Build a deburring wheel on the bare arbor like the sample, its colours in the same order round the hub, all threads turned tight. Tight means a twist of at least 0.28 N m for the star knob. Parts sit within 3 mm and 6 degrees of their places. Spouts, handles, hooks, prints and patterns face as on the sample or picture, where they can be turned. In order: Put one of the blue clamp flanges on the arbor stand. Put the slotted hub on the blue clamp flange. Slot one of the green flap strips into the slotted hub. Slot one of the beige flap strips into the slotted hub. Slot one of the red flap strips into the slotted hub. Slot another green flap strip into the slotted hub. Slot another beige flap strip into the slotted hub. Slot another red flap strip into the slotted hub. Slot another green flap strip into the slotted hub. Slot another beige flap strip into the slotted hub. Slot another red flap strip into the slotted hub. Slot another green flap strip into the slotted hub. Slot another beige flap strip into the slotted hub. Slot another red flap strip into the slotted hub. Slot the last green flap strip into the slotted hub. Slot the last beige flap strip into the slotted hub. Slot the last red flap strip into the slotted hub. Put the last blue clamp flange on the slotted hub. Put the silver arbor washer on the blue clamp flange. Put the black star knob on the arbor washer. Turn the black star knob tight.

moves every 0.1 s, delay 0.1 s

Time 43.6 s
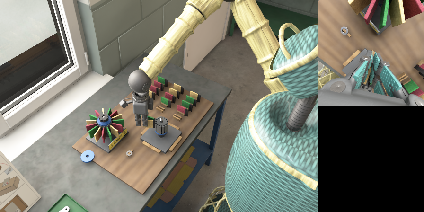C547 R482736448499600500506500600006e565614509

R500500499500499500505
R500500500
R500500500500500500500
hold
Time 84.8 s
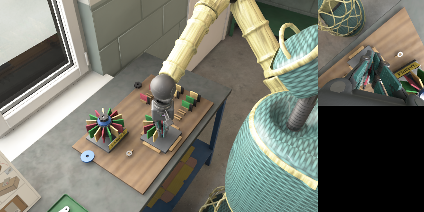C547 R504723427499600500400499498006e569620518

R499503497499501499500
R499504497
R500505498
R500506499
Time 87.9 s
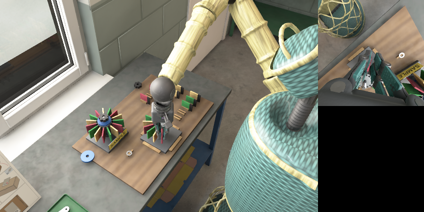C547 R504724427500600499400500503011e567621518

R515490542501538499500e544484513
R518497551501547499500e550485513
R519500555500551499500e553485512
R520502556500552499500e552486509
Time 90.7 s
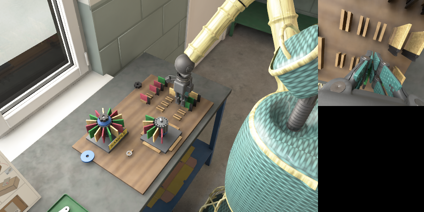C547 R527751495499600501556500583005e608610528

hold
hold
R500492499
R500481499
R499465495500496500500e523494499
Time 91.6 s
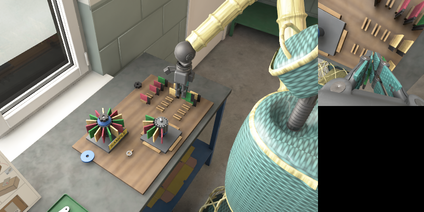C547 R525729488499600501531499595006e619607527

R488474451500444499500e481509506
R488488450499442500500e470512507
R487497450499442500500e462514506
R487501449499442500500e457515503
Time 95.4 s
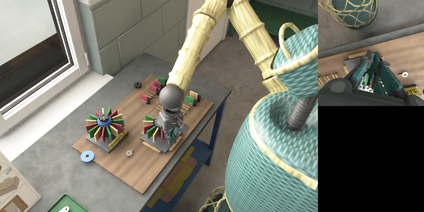C547 R512736428501600500409500459006e566627523

R500501499500501500505e499501500
R500500499
R500500500500500500500
hold
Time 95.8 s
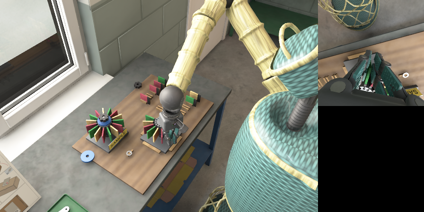C547 R512736427500600500409500459011e565628523

hold
hold
R500493499
R500484500
R499470502500502500500
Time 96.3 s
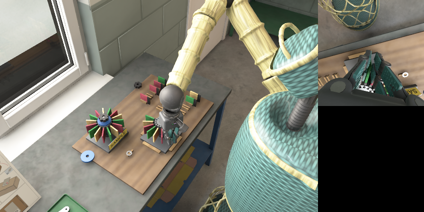C547 R512734427501600500409500459011e566627523

R500461507500506500500e524486505
R501467521500517500500e532487510
R501481537500530500504e538489513
R500492550500542500500e543490514
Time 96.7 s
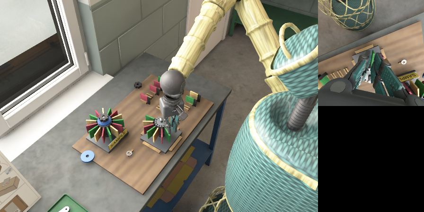C547 R512721434500600500403500476011e576622525

R500498557501548499500e544492513
R500501560501550499500e543493511
R500503560501550499500e540493509
R501508560501551500500e535494507
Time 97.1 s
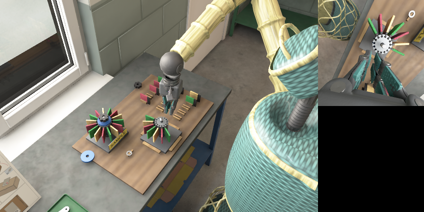C547 R512720458500600499411501545011e595619531

R501515560501551500500e529496506
R500523560501551499500e521499505
R500529560501551499500e514500504
R500532561502551499500e510501503
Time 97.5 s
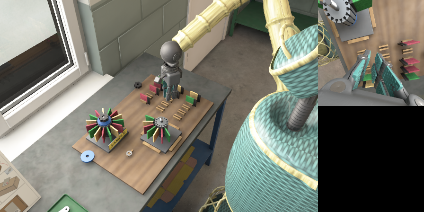C547 R512728484500600499466501594015e607618535

R501531560502550499500e506501502
R501527557501547500500e504500501
R500521551501543500500e502499500
R500512536502530500500e500498499
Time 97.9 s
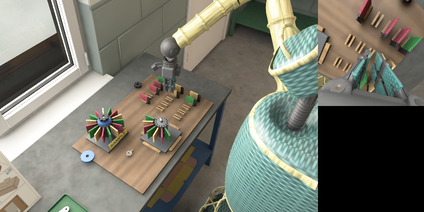C547 R512739509500600499536501593015e611619537

R500506520502517500500
R500502507501507500500
hold
hold
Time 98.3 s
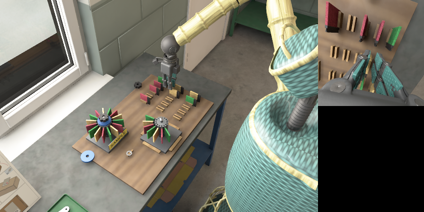C547 R512742517500600500556500583015e611619537

R500503500501500500500
R500507500
R499515499501500500500
R500521499
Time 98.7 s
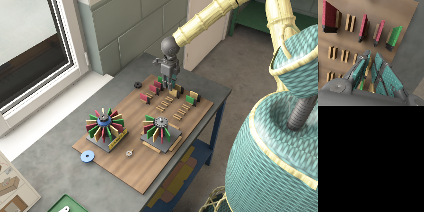C547 R512744517500600500556500583015e610619537

R500518499
R500511500
R500504500e500503502
Re502503502
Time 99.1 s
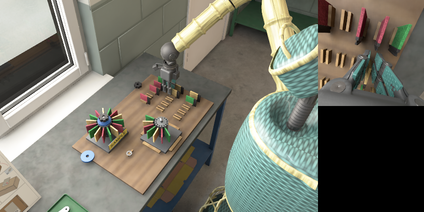C547 R512751517500600501556499583015e606620537

hold
R500500500500501500485
hold
hold
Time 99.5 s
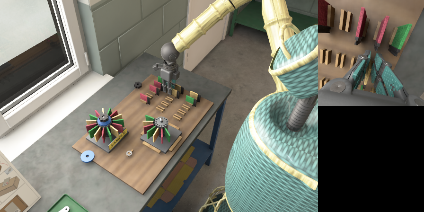C547 R512751517500600501557499582007e606621537

hold
hold
hold
R500492499
R500482498500498500500
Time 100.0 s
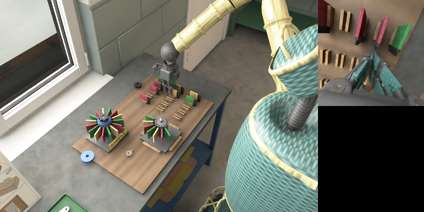C547 R512751517500600501557499582006e606621537

R500466494500493500500e518491497
R501454486500485500500e523489496
R502447471500470500500e522490496
R502449458500456500500e517494498
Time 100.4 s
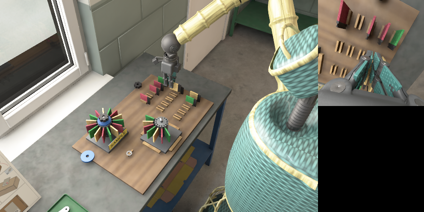C547 R513735512499600501542499591006e613617536

R502459450500448500500e508500501
R503473447500445499500e498505504
R503487447500444499500e489508505
R503496446500443499500e481510505
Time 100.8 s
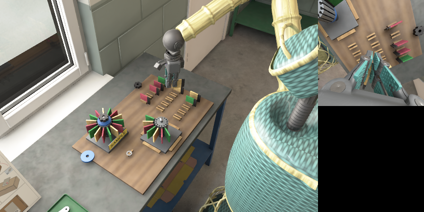C547 R514719491499600502468498595006e617616535

R503500446499443499500e476510504
R503501446499443499500e473510503
R503501446499443500500e470510501
R503501446499444500500e467510499
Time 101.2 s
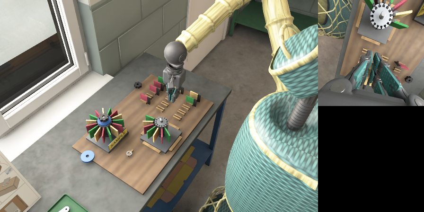C547 R516719469499600502408499539006e608619536

R503501446499443499500e463511497
R503501447500444499500e460512495
R503501449499446500500e460511493
R503501453499451500500e462510492
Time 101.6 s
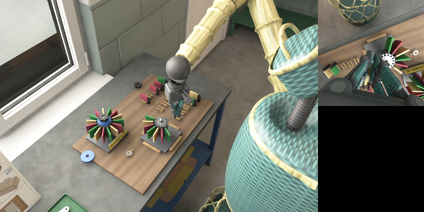C547 R517719446499600502409500459006e592623534

R502501467499466499500e472509494
R501501481499481499500e483507496
R500503492499491500500e492505499
R500504497e496503500
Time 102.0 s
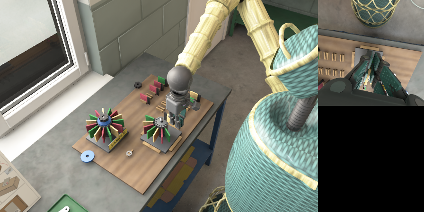C547 R518719434500600501435501424006e581626531

R500503499
hold
hold
hold
R501502499500501499500
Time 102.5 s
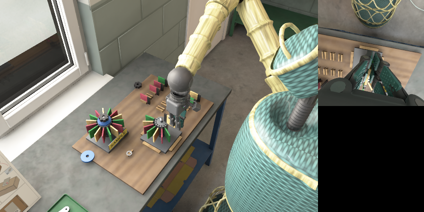C547 R518720434499600501436500423006e580626531

R502504498500502499500
R502505497
R502505497501501500500
R502505498501501499500
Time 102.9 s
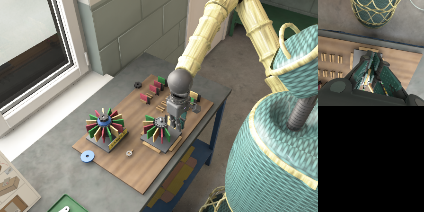C547 R519722433500600501434501424006e579626531

R501505499500501499500
R500505500
R500506500
R500506500
